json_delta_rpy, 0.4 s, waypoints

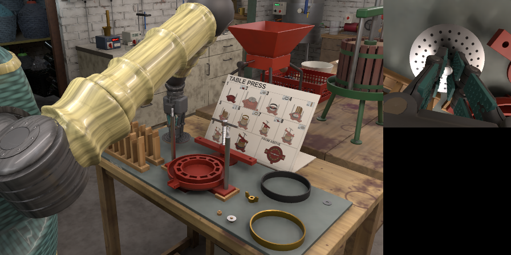R 829 58 91, 1 0 -100, 6 -100 0, 11. Base. Camera -211 -692 652, 77 50 -39, 55 -84 0

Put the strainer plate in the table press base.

{"arm": {"position": {"x": -49.4, "y": -133.3, "z": 41.0}, "rotation": {"roll": -0.1, "pitch": 0.4, "yaw": 0.0}, "grip": 0.00}}
